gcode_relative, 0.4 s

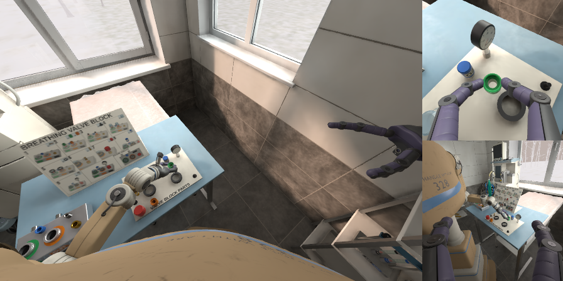R 301 -305 469, -1 98 -19, 99 -2 -12, 126, tips 0 -74 146, 0 74 147. L 425 238 78, 65 -15 -74, -21 -98 0, 25, tips 0 21 146, 0 -21 146. Base. Camera 89 3 728, 62 4 -78, 7 -100 0

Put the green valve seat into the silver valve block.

T1 G91 G1 X-0.3 Y0.2 Z0.1
T2 G91 G1 X-48.3 Y94.6 Z16.8 A0.4 B1.0 C18.0 S10.5
